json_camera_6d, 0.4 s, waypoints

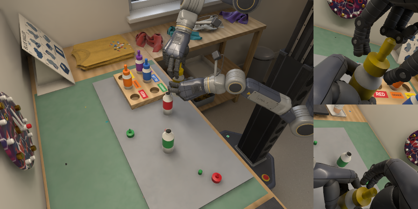R 80 -125 787, 2 71 70, -50 62 -61, 39, tips 15 20 124, 24 74 125, 6 74 125, -10 40 66, -21 39 59. L 71 -85 853, -50 -18 85, 83 -39 40, 16, tips 15 -29 123, 23 -58 124, 7 -62 124, -10 -43 56, -22 -42 51. Base. Camera 731, -1 -70 -71
{"right": {"position": [0.080, -0.125, 0.787], "rotation": [0.864, 0.343, -0.368, -0.503, 0.616, -0.607], "gripper": 0.039, "thumb": [0.015, 0.020, 0.124], "index": [0.024, 0.074, 0.125], "middle": [0.006, 0.074, 0.125], "ring": [-0.010, 0.040, 0.066], "little": [-0.021, 0.039, 0.059]}, "left": {"position": [0.071, -0.085, 0.853], "rotation": [-0.263, -0.901, -0.345, 0.827, -0.395, 0.400], "gripper": 0.016, "thumb": [0.015, -0.029, 0.123], "index": [0.023, -0.058, 0.124], "middle": [0.007, -0.062, 0.124], "ring": [-0.010, -0.043, 0.056], "little": [-0.022, -0.042, 0.051]}, "base": [0.000, 0.000, 0.000]}

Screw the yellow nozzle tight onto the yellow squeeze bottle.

{"right": {"position": [0.079, -0.123, 0.784], "rotation": [0.992, -0.109, 0.058, 0.118, 0.699, -0.705], "gripper": 0.039, "thumb": [0.015, 0.020, 0.124], "index": [0.024, 0.075, 0.126], "middle": [0.006, 0.074, 0.125], "ring": [-0.010, 0.040, 0.065], "little": [-0.021, 0.039, 0.060]}, "left": {"position": [0.078, -0.087, 0.856], "rotation": [-0.082, -0.950, -0.300, 0.984, -0.125, 0.129], "gripper": 0.001, "thumb": [0.015, -0.041, 0.121], "index": [0.022, -0.053, 0.123], "middle": [0.006, -0.053, 0.120], "ring": [-0.010, -0.042, 0.056], "little": [-0.021, -0.041, 0.052]}, "base": [0.000, 0.000, 0.000]}
